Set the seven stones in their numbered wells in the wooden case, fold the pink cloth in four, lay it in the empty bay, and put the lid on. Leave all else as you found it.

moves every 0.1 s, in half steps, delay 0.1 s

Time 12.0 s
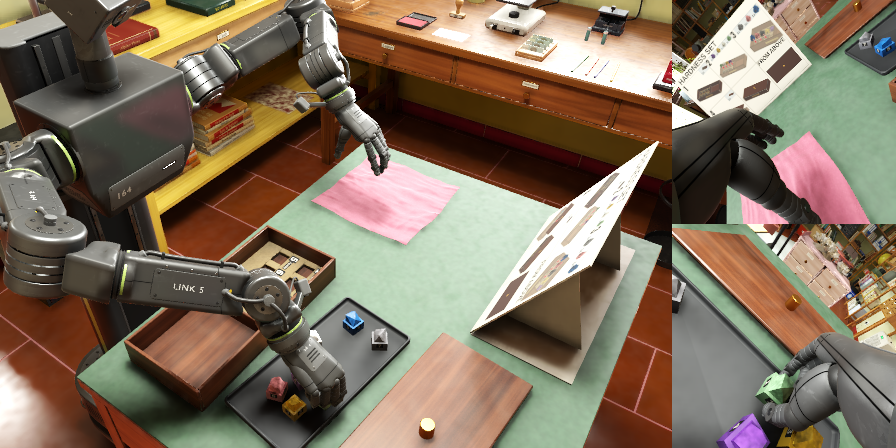C540 R494698380500600500580500440013t513521605i513557606m505536563r492534556l482533550e403632390 L510666495500600500418500557081t513510603i518411604m503410605r489410602l476412586e483624584

Rt501511497i502489496m500500497r500500498l500500498
Rt502518495i503483494r500500497l501500498
R498494500m500500497l501500498
R498478500t502518495i502483495m500500497r500500498l501500498
R498454502r500500498
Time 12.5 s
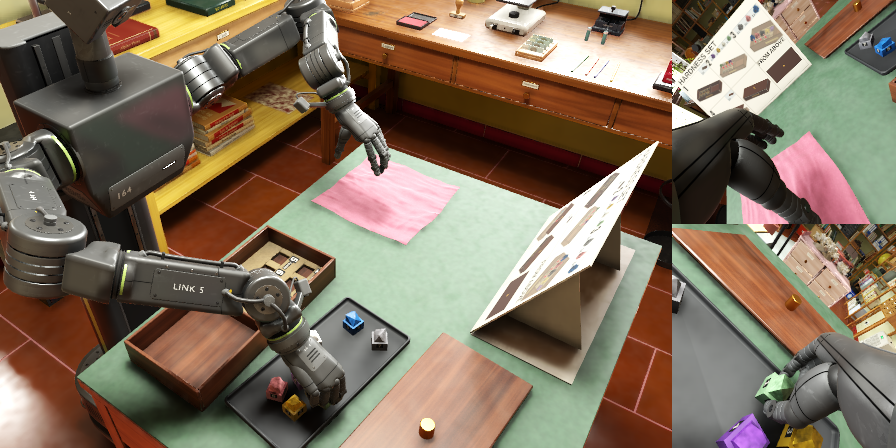C540 R495697380500600500580500440011t513522605i514556605m505537559r492534553l482533548e403631390 L510666495500600500418500557081t513510603i518411604m503410605r489410602l476412586e483624584

R497422514m500500497r500500498l500500498
R493400529e490450508
R489408565500498500500m500500497r500500498l500500498e491444512
R483434599e496448516
R479464627e506456520
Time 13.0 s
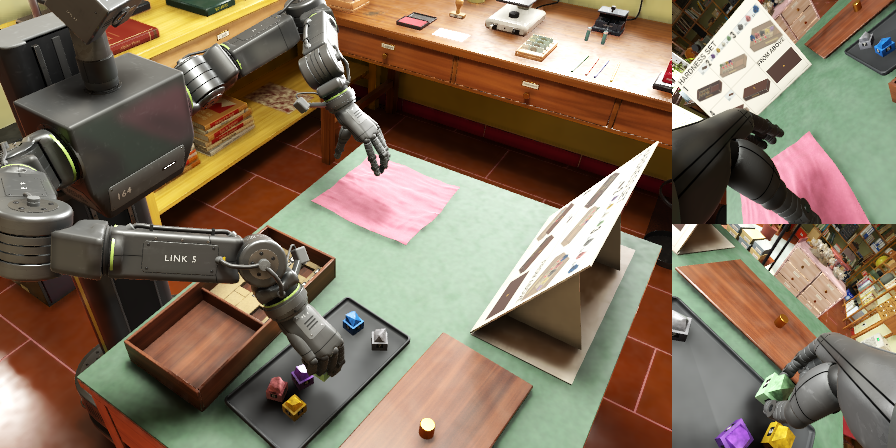C540 R494682386500600500580500440011t513522605i513556605m505537555r492533550l482533545e401625391 L510666495500600500418500557081t513510603i518411604m503410605r489410602l476412586e483624584

R476484638t502518494m500501498r500501498l500501498e513462524
R476494642500498500500
R475500644
R475500644
R475500644r500501499l500501499
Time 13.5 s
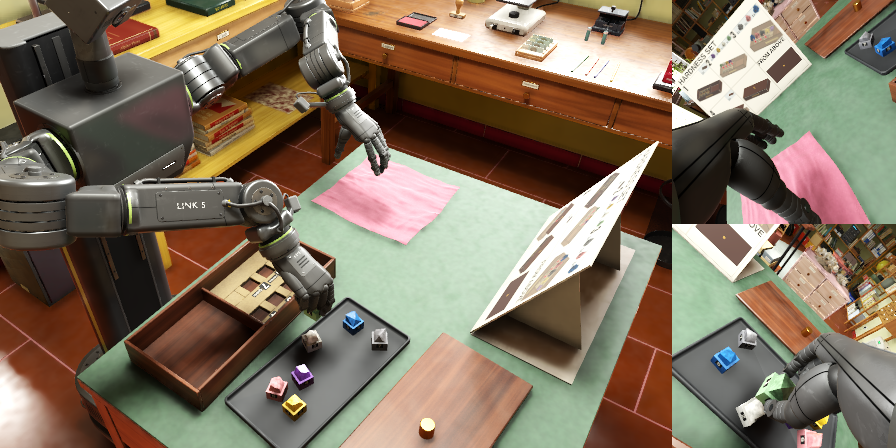C540 R490679413500600500581499441011t513523604i513556605m505538553r492534548l482534543e403617395 L510666495500600500418500557081t513510603i518411604m503410605r489410602l476412586e483624584

R475498644e548476552
R476500642e551478557
R474508640502498502500e554482562
R476518630e554492562
R482536596e547506548
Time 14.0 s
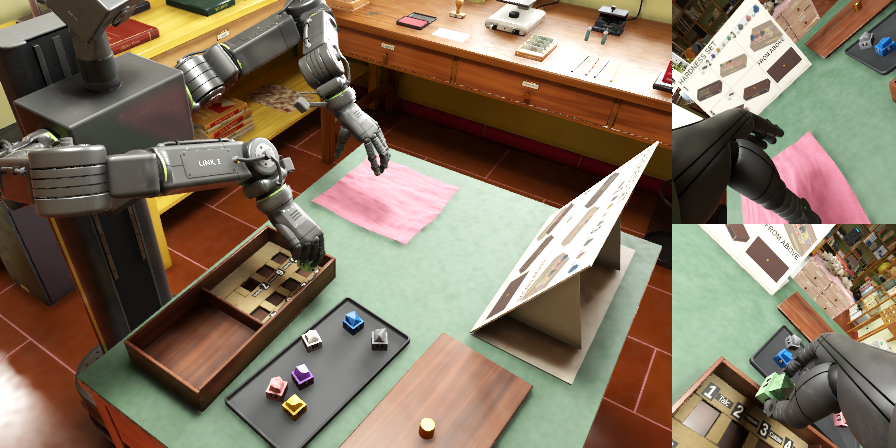C540 R486680441500600500581500441011t513523604i513556605m505538553r492535547l482535543e412612405 L510666495500600500418500557081t513510603i518411604m503410605r489410602l476412586e483624584

R489546559
R492538525
hold
R496508501
hold
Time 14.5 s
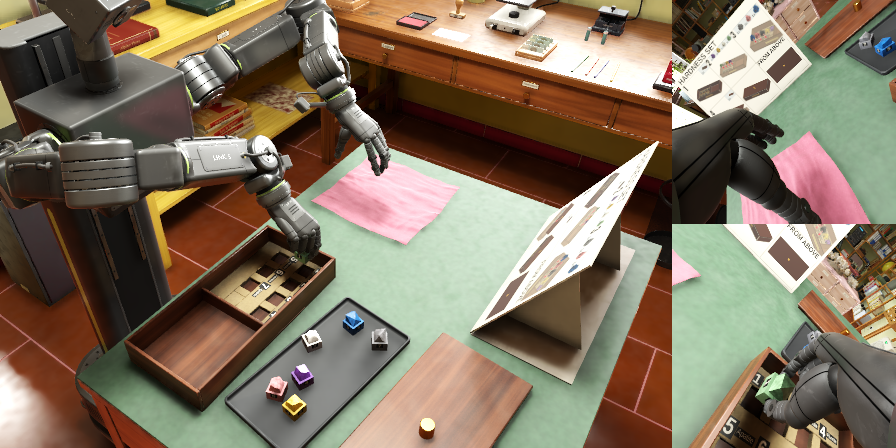C540 R484687451499600500581501442011t513523604i513556605m505538553r492535547l482535543e418614411 L510666495500600500418500557081t513510603i518411604m503410605r489410602l476412586e483624584

hold
hold
R498514498500494498500
R498530498500490498500
R498540498500490500500
R498540500500492500500
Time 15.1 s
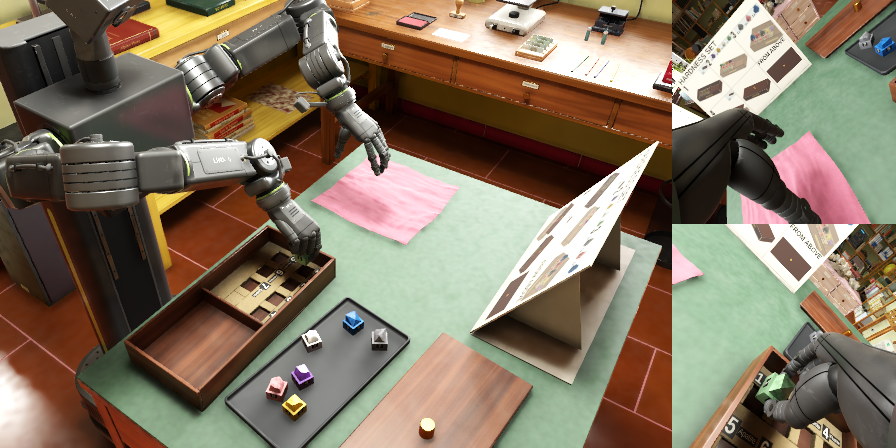C540 R484690451500600500583500444011t513523604i513556605m505538553r492535547l482535543e419616410 L510666495500600500418500557081t513510603i518411604m503410605r489410602l476412586e483624584

R498534500
R498530500
R496522499
hold
hold
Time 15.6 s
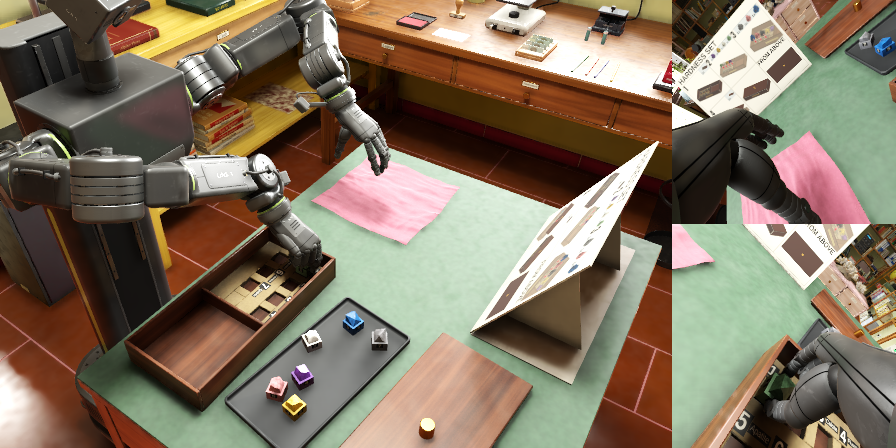C540 R484696451500600500584500447011t513523604i513556605m505538553r492535547l482535543e420620410 L510666495500600500418500557081t513510603i518411604m503410605r489410602l476412586e483624584

hold
hold
Rt501513496i502487496r500501500
R498498500t500504499i500495499
Rt500499500i500501500r500499500
Rt500499500i500501500r500499500
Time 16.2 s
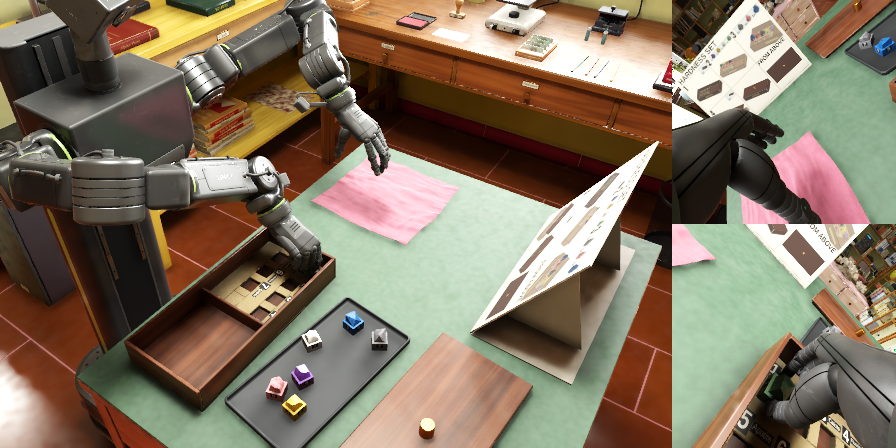C540 R484697451500600500584500446012t513522604i513557605m505538553r492536547l482535542e420620410 L510666495500600500418500557081t513510603i518411604m503410605r489410602l476412586e483624584

Rt500499500i500502500
Rt500498500i500502500
Rt500494500i500505500m500500501r500500501l500500501
Ri500505500m500499505r500499503l500499503
Rm500500505
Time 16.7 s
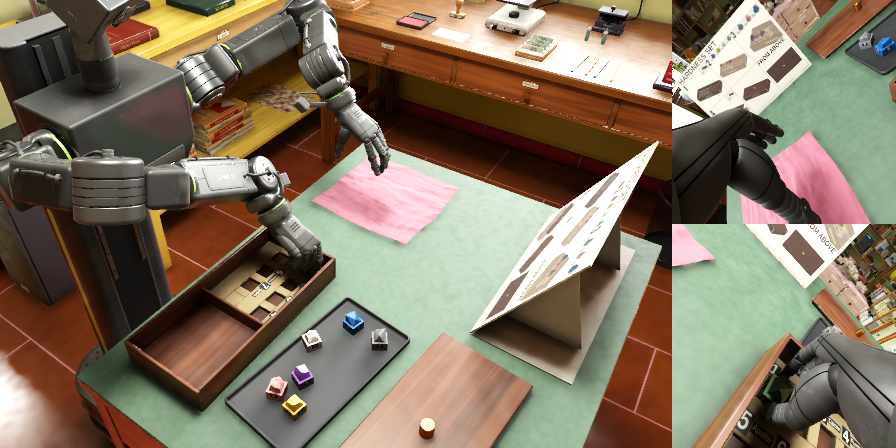C540 R484697451500600500584500446017t513519604i513560606m505538553r492535547l482535543e420620410 L510666495500600500418500557081t513510603i518411604m503410605r489410602l476412586e483624584

Rm500500505r500499506l501498505
R498496500m500500505l500500503
R498478500l500500503e497484505
R498456498l500500501
R498426489500502500500m500500501r500500502l501499502
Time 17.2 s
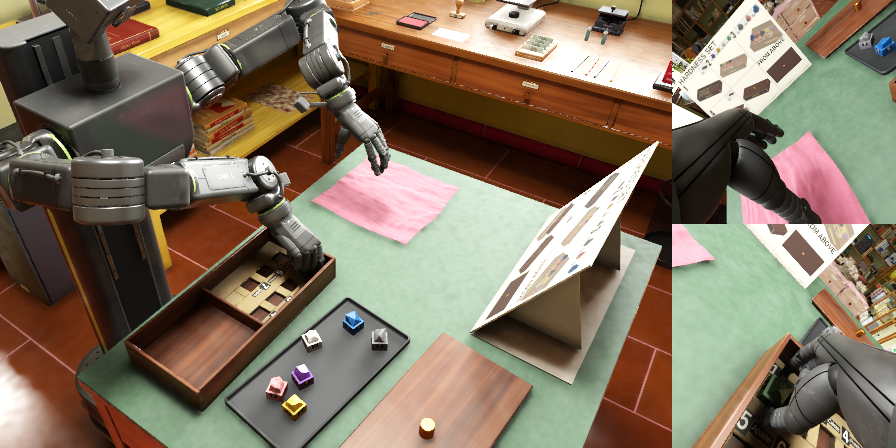C540 R484696451500600500584500446023t513515604i513564606m505537561r492533554l482534548e420619410 L510666495500600500418500557081t513510603i518411604m503410605r489410602l476412586e483624584

R499408479500506500500m500500501
R498422463500516500500l500500501
R501448451500528500500e481472496
R503476435498540500500e486470507
R505490423498544500500e491474510
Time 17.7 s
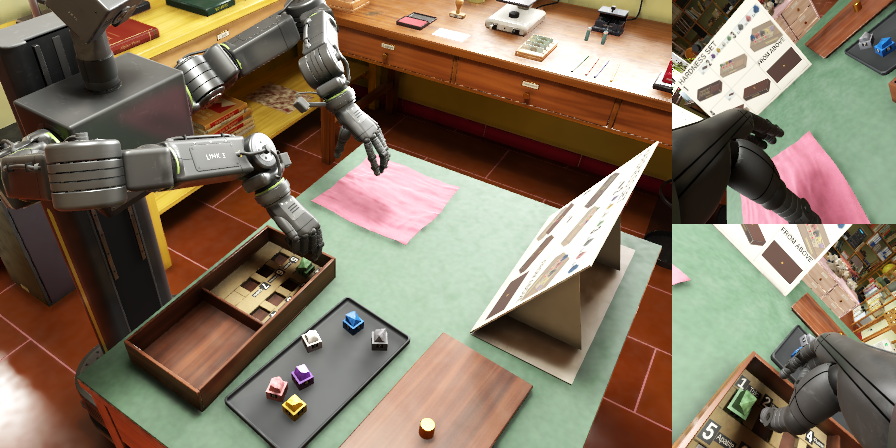C540 R484682446500600500581500441023t513515604i513564606m505537562r492533556l482533550e415612408 L510666495500600500418500557081t513510603i518411604m503410605r489410602l476412586e483624584

R505496417498546498500e493484505
R503498415500546498500e495496497
R502502420500546498500e501504496
R503506423500546500500e503500505
R505514415498536500500e502500502
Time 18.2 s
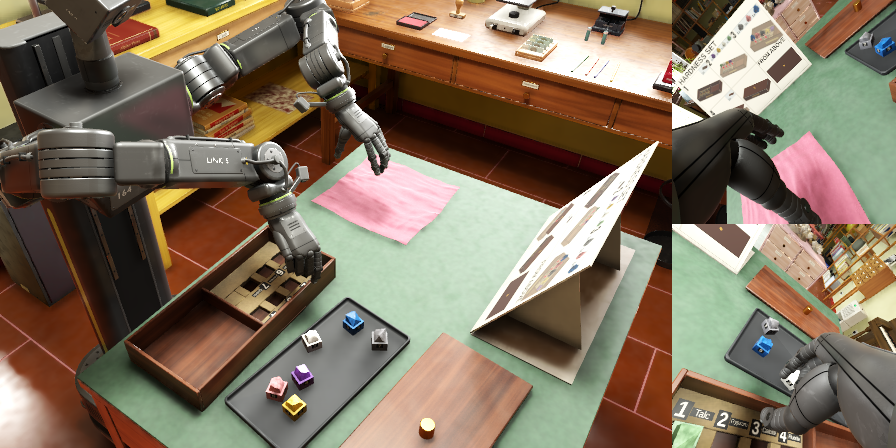C540 R486681431501600500559500419023t513515604i513564606m505537562r492533556l482533550e413609409 L510666495500600500418500557081t513510603i518411604m503410605r489410602l476412586e483624584

R508520403498524500500e494508488
R505524407e491516477
R504524421
R499518449
hold
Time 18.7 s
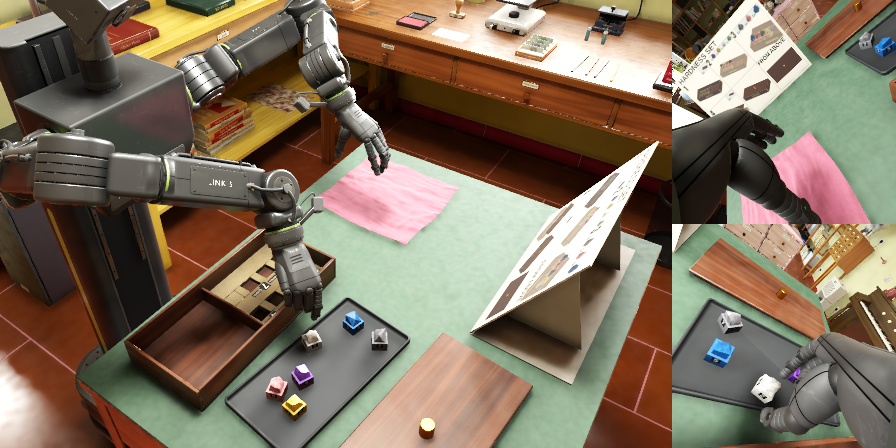C540 R487686412500600500544500410023t513515604i513564606m505537562r492533556l482533550e412611406 L510666495500600500418500557081t513510603i518411604m503410605r489410602l476412586e483624584

hold
hold
hold
hold
R499510494500504500500
R503524488500508500500
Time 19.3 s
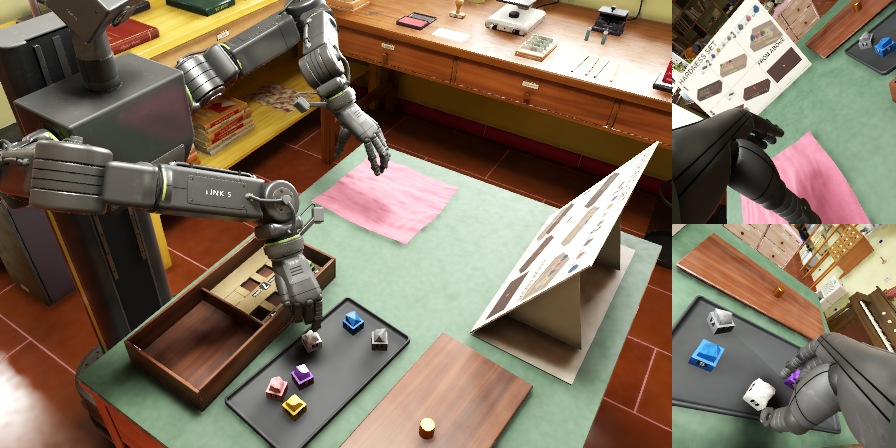C540 R488686410501600500544499410023t513515604i513564606m505537562r492533556l482533550e412612405 L510666495500600500418500557081t513510603i518411604m503410605r489410602l476412586e483624584

R506540485502510500500
R506550485502510500500
R502550490
R499546494500504500500
R498530498
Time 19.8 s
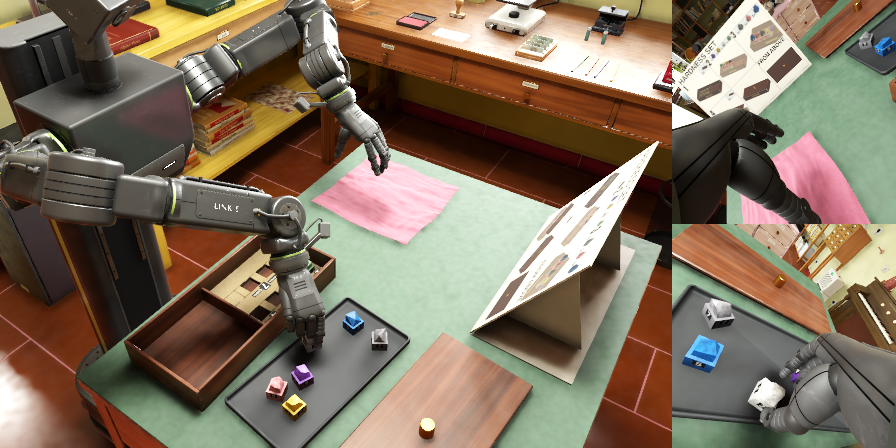C540 R489694408500600501539501408023t513515604i513564606m505537562r492533556l482533550e415617405 L511666495500600500418500557081t513510603i518411604m503410605r489410602l476412586e483624584

R498516500
hold
Rt500503500i500496500
Rt500508500i500491500
Rt500512500i500487500
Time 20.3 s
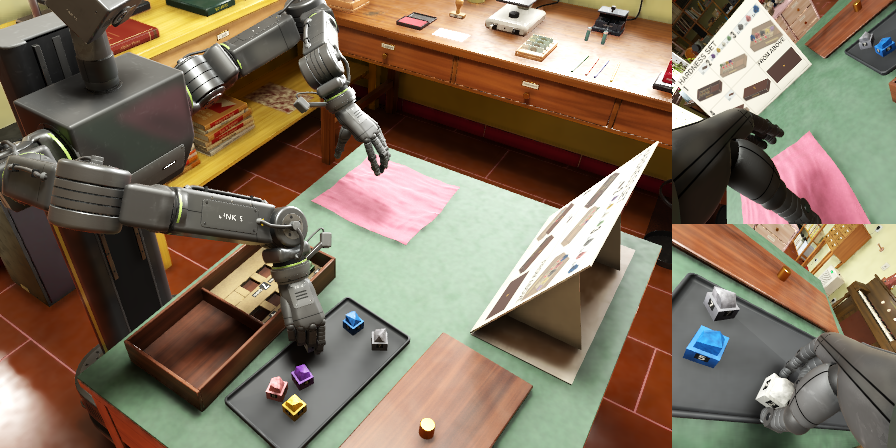C540 R489698408500600500539500408022t513515604i513564606m505537562r492533556l482533550e416619405 L510666495500600500418500557081t513510603i518411604m503410605r489410602l476412586e483624584

Rt500511500i500491500
Rt500502500i500497499
Rt500506498i501491497m500500499r499500499
Rt501512496i502484495m500500497r500500497l500500498
Rt502518494i503481493l501500498
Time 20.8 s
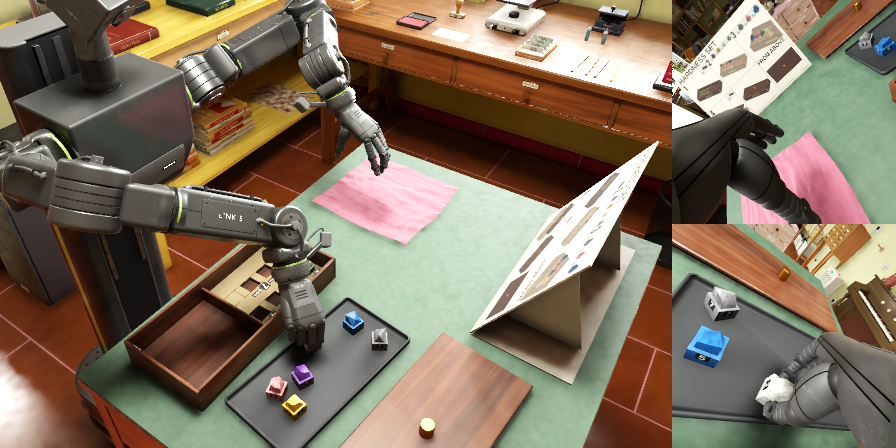C540 R489698408500600500539500408013t512521605i513556606m505537562r492533556l482533550e416619405 L510666495500600500418500557081t513510603i518411604m503410605r489410602l476412586e483624584

R496496499i503482494m500500497
R496480499t502519494i503481494m500500497r500500498l501501498
R496458501i503482494r500500498l500500498
R496426509m500500497r500500498
R492406519500498500500i503481493r500500498l500500498
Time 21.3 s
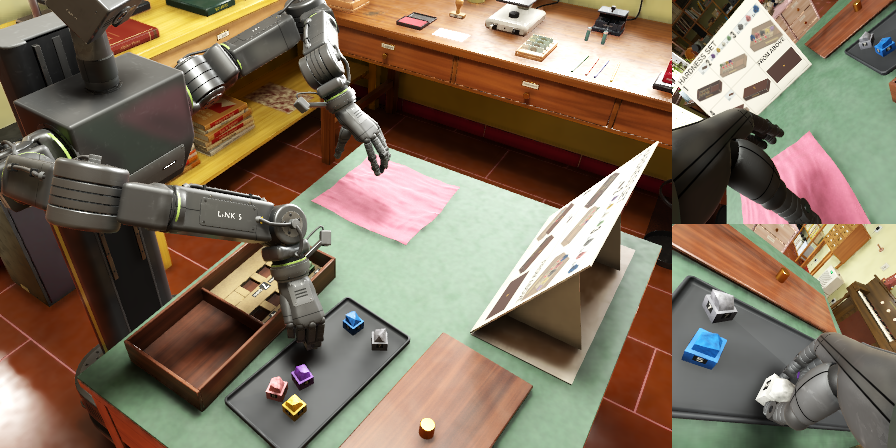C540 R489694408500600500539500408012t513522604i512555606m505537557r492533552l482534546e414617405 L511666495500600500418500557081t513510603i518411604m503410605r489410602l476412586e483624584

R487410532500488500500
R481432547500478500500m500500498r500500498l500501498
R475458564500466500500
R472478576500460500500
R470490585500456500500m500501498r499501499l500501499e487478505
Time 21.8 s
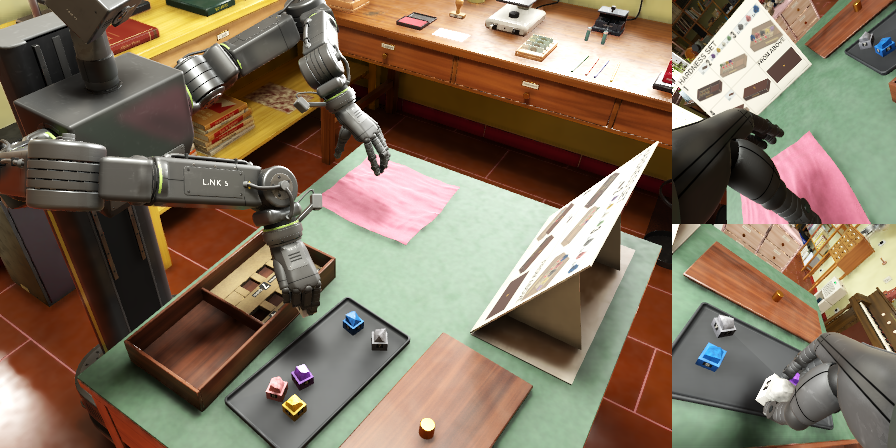C540 R487681414500600500547500412012t513521604i512555605m506537555r492533549l482534544e410610405 L510666495500600500418500557081t513510603i518411604m503410605r489410602l476412586e483624584

R467496591500456500500e492480508
R466498593500456500500e494482509
R467500591502456500500e496486507
R469510581502460500500t501518495r500501499
R474522568502466500500
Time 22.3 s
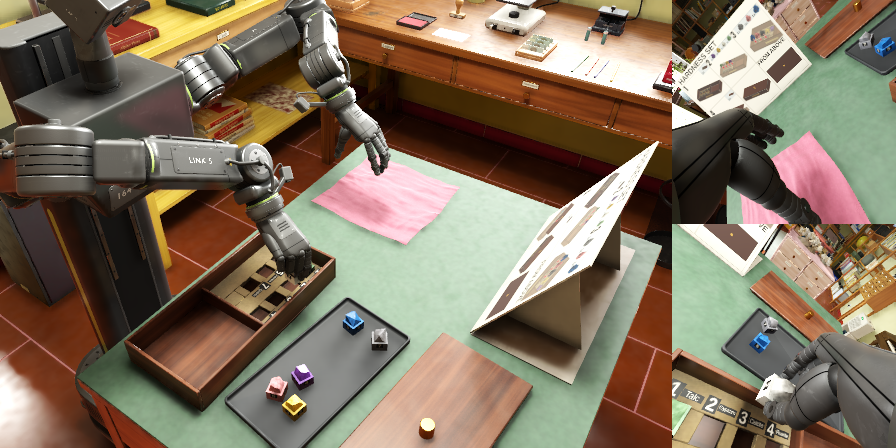C540 R481680432500600499571499430012t513521604i512555605m506538553r491534548l482535543e408606406 L510666495500600500418500557081t513510603i518411604m503410605r489410602l476412586e483624584

R481536547502476500500
R487544528
R493536515
hold
hold
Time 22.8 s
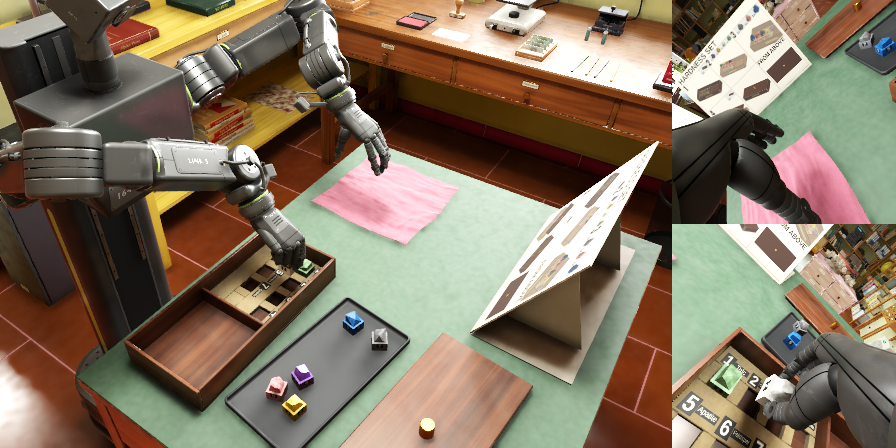C540 R478687442500600500582500442012t512521604i512555605m506538553r492535548l482535543e411608407 L511666495500600500418500557081t513510603i518411604m503410605r489410602l476412586e483624584

hold
hold
R498516498500504500500
R501530496500508500500
R501540496t501519494i503482494r500501499
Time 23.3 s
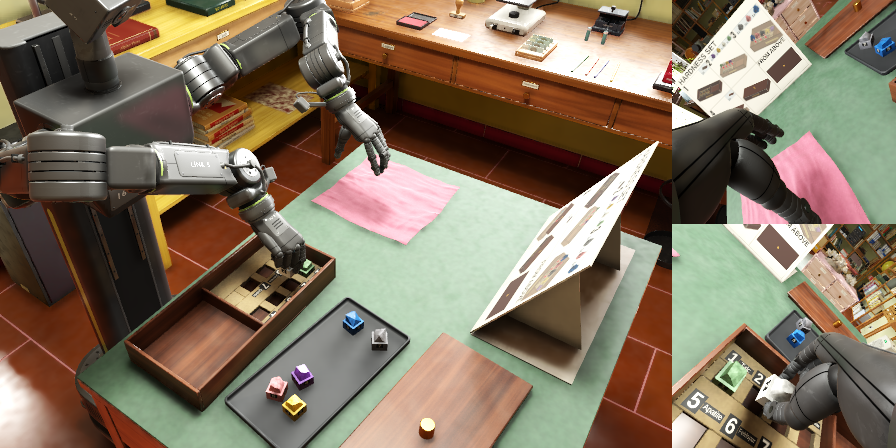C540 R478688442500600500581500441012t512521604i512555605m506538553r492535548l482535543e411609407 L510666495500600500418500557081t513510603i518411604m503410605r489410602l476412586e483624584

R500540498
R498536498
R498532500
R498520500
hold
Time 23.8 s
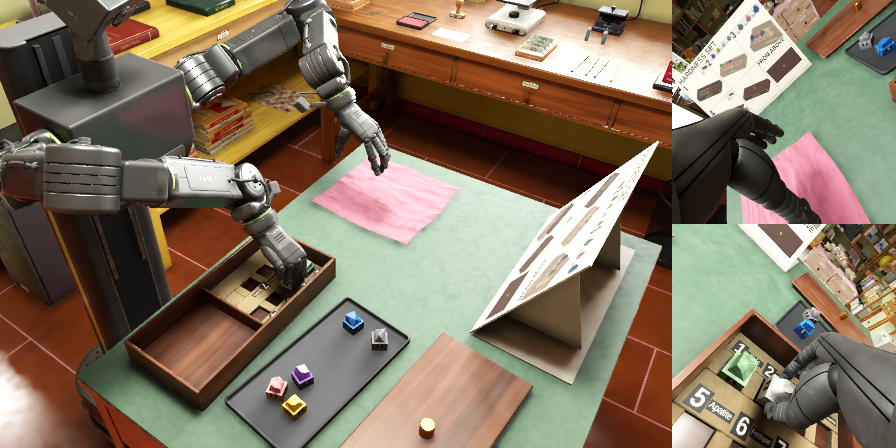C540 R478696442500600500580500439012t512522604i512555606m506538553r492536547l482535543e414613407 L510666495500600500418500557081t513510603i518411604m503410605r489410602l476412586e483624584

hold
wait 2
Rt501510498i502490498
Rt500499500i500499500
Ri500501500
Rt500498500i500501500
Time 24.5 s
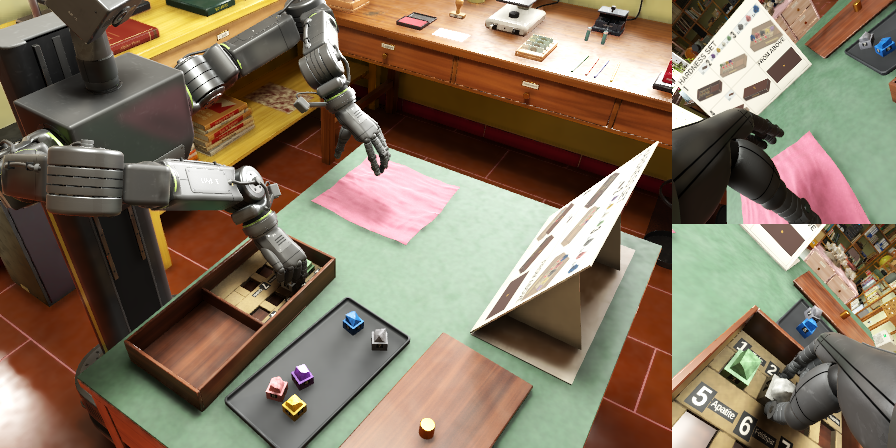C540 R478697442500600500580500439013t512521604i513556606m506538553r492536547l482535543e415614407 L510666495500600500418500557081t513510603i518411604m503410605r489410602l476412586e483624584

Rt500499500i500502500
Rt500498500i500502500
Rt500494500i500507499m500499504r500500502l500499502
Rt501495500m500498506r500499503
Rt501497500m500498506r500498506l501498505
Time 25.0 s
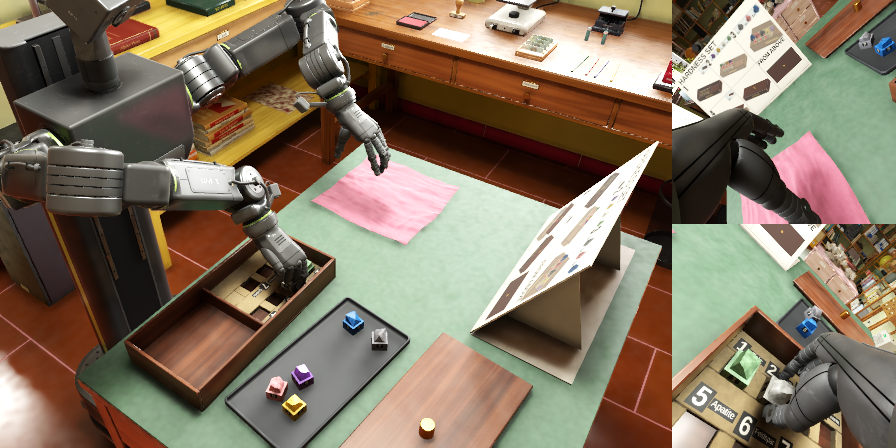C540 R478697442500600500580500439020t512516604i512561606m506537554r492536548l482535544e415614407 L510666495500600500418500557081t513510603i518411604m503410605r489410602l476412586e483624584

Rm500500505l500499503
R498490500m500500504r500500503l500500503
R498470500r500500503l500500501
R497440493500502500500i500499500r500500502l500500501
R498412483l500500501
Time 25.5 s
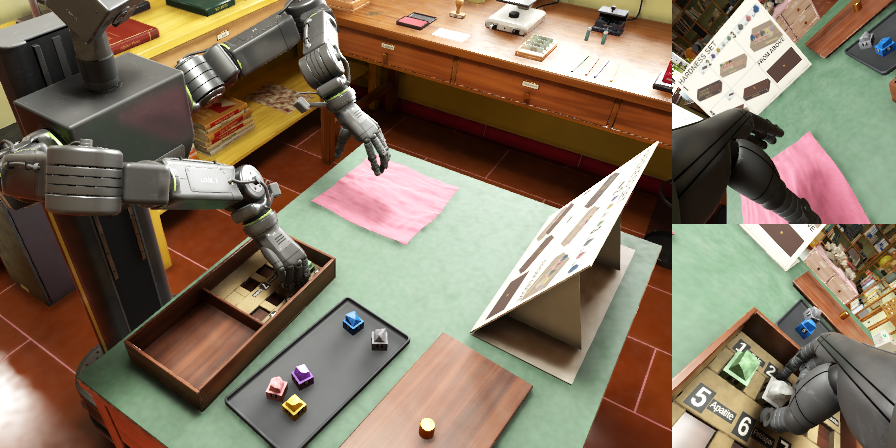C540 R478695442500600500580500439023t513514604i512564605m506536561r492534553l482534548e414614407 L511666495500600500418500557081t513510603i518411604m503410605r489410602l476412586e483624584

R502410457498510500500r500500501
R505434423498520500500
R511464392500532500500
R514486370500536500500l501499501
R513498363500540500500e476514470
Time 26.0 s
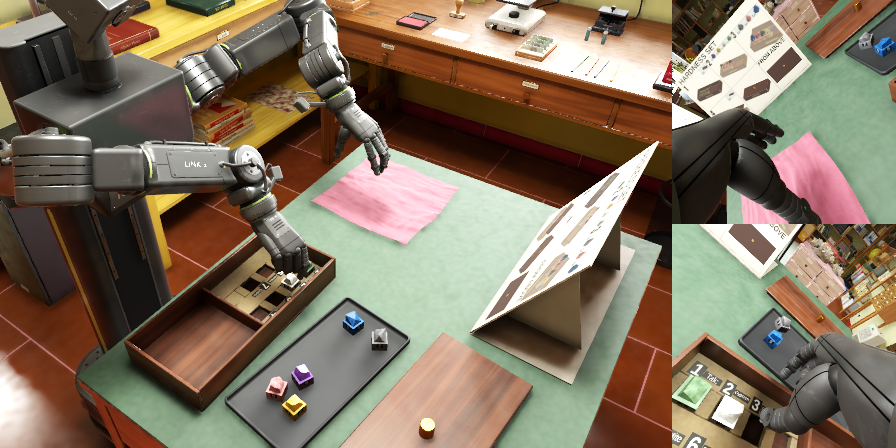C540 R479681432500600500574500433023t513514604i513563605m506536562r492534555l482534549e407608403 L510666495500600500418500557081t513510603i518411604m503410605r489410602l476412586e483624584

R511502363498540500500e483516476
R510508367498536500500e486520478
R512516369498526500500e487528475
R511524381e489532475
R509526399
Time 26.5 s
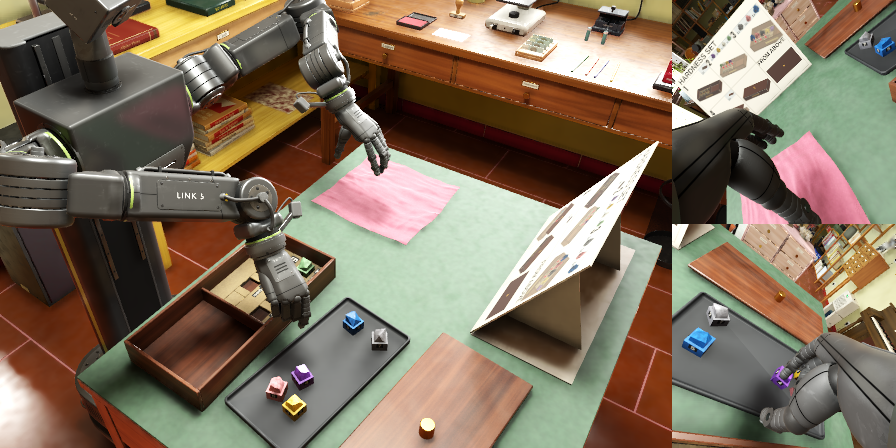C540 R482682405499600500555501416023t513514604i513563605m506536562r492534555l482533550e403612397 L510666495500600500418500557081t513510603i518411604m503410605r489410602l476412586e483624584

R504522429
R501514461
hold
hold
hold
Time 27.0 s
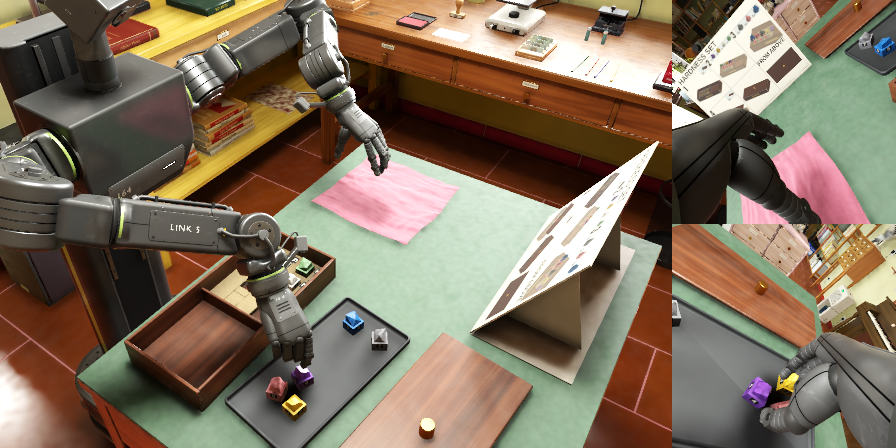C540 R484686392500600500553500415023t513514604i513563605m506536562r492534555l482533550e401616394 L510666495500600500418500557081t513510603i518411604m503410605r489410602l476412586e483624584

R501512494
R507524489
R509542486500498498500
R509550488e513548489
R506552491e511550488
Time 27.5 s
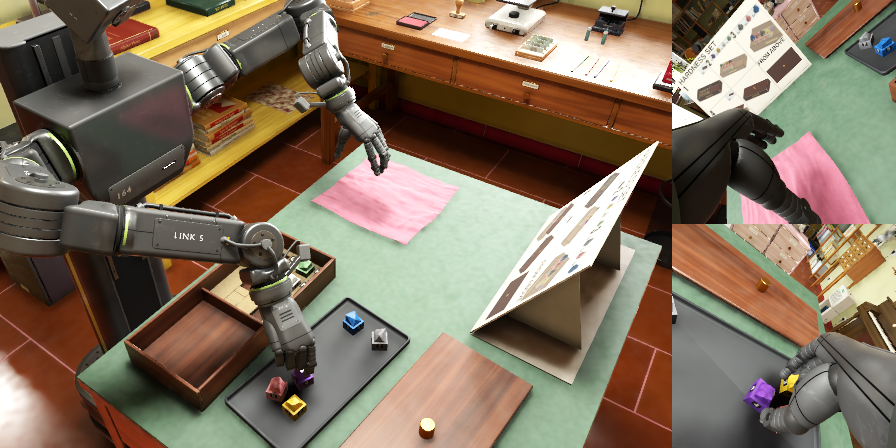C540 R485690390500600500553500415023t513514604i513563605m506536562r492534555l482533550e402618394 L510666495500600500418500557081t513510603i518411604m503410605r489410602l476412586e483624584

R501546494
R498532498
R498516500
hold
Rt500503500i500498500
